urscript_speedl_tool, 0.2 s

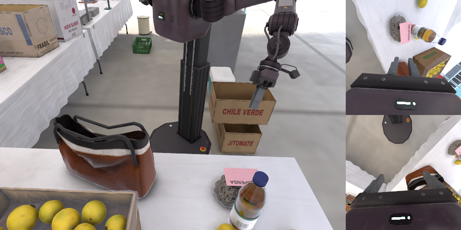R -152 138 892, 0 100 0, 68 0 -73, 110. L 289 425 592, -32 83 -46, -15 -52 -84, 26. Camera 746, 1 62 78, 100 -1 0

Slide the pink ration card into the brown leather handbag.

speedl(in_tool([0.000, 0.003, 0.000, 0.00, 0.00, 0.00]), a=5) # right
rq_move(0) # right
speedl(in_tool([0.148, -0.082, 0.156, -0.42, -0.23, 0.48]), a=5) # left
rq_move(195) # left
